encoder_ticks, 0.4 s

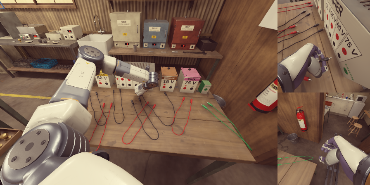R joints 113 66 -89 126 -115 95 -58, 525 -289 302, 42 28 -86, 55 -84 0, 22, tips 15 29 124, 21 65 126, 4 65 125, -12 66 122, -28 68 109. L joints 101 48 -125 93 -112 82 9, 598 400 36, 55 8 -83, 55 -78 29, 1, tips 17 -34 106, 19 -56 108, 6 -45 62, -10 -42 56, -22 -42 51. Torso joints 667. Base. Head 39 41. Camera 116 53 546, 59 47 -66, 62 -78 0
3334,2804,1037,3481,735,3125,1386,22,15,29,124,21,65,126,4,65,125,-12,66,122,-28,68,109,3198,2592,628,3101,776,2983,2151,1,17,-34,106,19,-56,108,6,-45,62,-10,-42,56,-22,-42,51,667,0,0,2048,2488,2517

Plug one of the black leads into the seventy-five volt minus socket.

3334,2803,1037,3480,735,3125,1386,21,15,28,124,21,65,126,4,65,125,-12,66,122,-27,68,109,3192,2587,639,3045,813,2969,2080,1,18,-41,103,20,-50,104,6,-45,62,-10,-44,55,-21,-41,51,667,0,0,2048,2488,2517
